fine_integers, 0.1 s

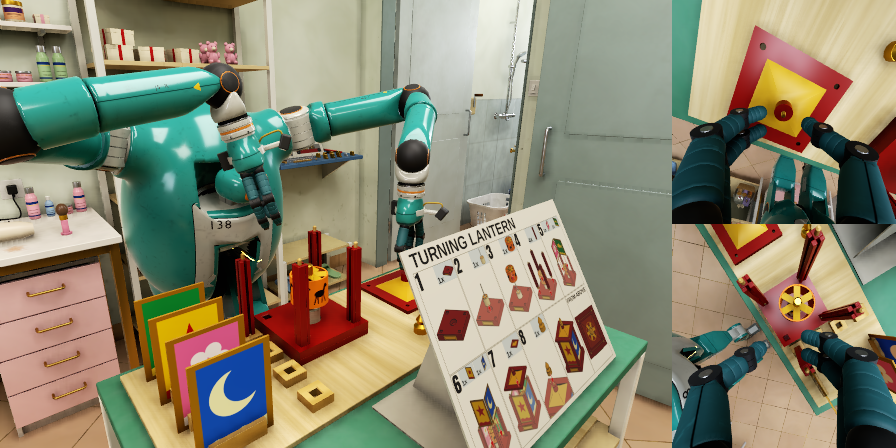R 353 -39 244, 14 26 -96, 88 -48 0, 38, tips 0 -28 145, 12 27 146, -12 27 146. L 413 281 92, 0 0 -100, 37 -93 0, 38, tips 0 28 145, 12 -27 147, -12 -27 146. Base. Camera 1000 -416 459, -74 61 -30, 64 77 -1
35290,-3945,24396,-25522,-15150,-3813,3757,0,-2800,14501,1152,2663,14648,-1151,2670,14647,41340,28116,9184,-30820,-5895,23,3799,0,2815,14550,1152,-2670,14658,-1151,-2718,14637,0,0,0

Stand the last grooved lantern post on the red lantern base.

35589,-7713,23459,-27929,-13289,-1491,3771,0,-2811,14498,1151,2661,14642,-1151,2669,14641,41356,28107,9192,-30820,-5894,20,3779,0,2817,14556,1151,-2658,14664,-1152,-2730,14631,-1,-10,0
